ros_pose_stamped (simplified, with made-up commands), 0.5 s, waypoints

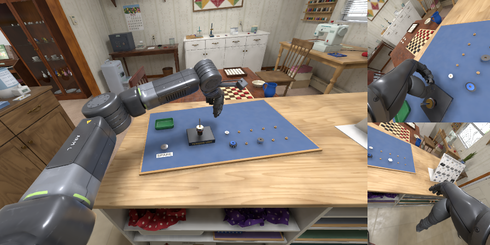R 429 -264 300, 0 0 -100, 100 0 0, 96, tips 15 -12 123, 21 106 124, 4 106 125, -13 107 122, -28 104 102. L 667 227 143, -1 0 -100, -99 -12 1, 14, tips 15 -32 124, 23 -61 125, 7 -62 125, -10 -43 56, -22 -42 51. Base. Head 31 29. Camera 160 53 492, 66 46 -60, 52 -85 -8
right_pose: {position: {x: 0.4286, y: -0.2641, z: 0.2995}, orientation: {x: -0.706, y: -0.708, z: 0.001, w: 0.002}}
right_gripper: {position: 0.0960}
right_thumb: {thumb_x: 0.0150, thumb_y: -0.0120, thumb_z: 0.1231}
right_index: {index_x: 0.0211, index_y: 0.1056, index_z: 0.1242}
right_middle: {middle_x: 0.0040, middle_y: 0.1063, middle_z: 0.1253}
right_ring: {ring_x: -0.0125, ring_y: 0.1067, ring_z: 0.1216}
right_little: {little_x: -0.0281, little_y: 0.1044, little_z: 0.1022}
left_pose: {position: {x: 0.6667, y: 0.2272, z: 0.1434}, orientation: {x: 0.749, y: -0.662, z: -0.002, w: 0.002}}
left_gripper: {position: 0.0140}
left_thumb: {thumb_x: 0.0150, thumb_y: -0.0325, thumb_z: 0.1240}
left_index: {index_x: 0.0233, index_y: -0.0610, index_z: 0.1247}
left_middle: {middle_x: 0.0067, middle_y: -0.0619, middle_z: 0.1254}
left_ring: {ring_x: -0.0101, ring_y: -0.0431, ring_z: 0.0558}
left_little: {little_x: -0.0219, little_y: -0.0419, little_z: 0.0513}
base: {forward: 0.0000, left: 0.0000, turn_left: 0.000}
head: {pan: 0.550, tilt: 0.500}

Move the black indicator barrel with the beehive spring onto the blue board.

right_pose: {position: {x: 0.4283, y: -0.2641, z: 0.2998}, orientation: {x: -0.706, y: -0.708, z: 0.000, w: 0.002}}
left_pose: {position: {x: 0.7142, y: 0.1642, z: 0.0811}, orientation: {x: 0.749, y: -0.662, z: 0.000, w: 0.000}}
left_gripper: {position: 0.0000}
left_thumb: {thumb_x: 0.0154, thumb_y: -0.0425, thumb_z: 0.1210}
left_index: {index_x: 0.0226, index_y: -0.0567, index_z: 0.1232}
left_middle: {middle_x: 0.0064, middle_y: -0.0558, middle_z: 0.1231}
left_ring: {ring_x: -0.0102, ring_y: -0.0434, ring_z: 0.0555}
left_little: {little_x: -0.0216, little_y: -0.0419, little_z: 0.0513}
base: {forward: -0.0001, left: 0.0000, turn_left: 0.000}
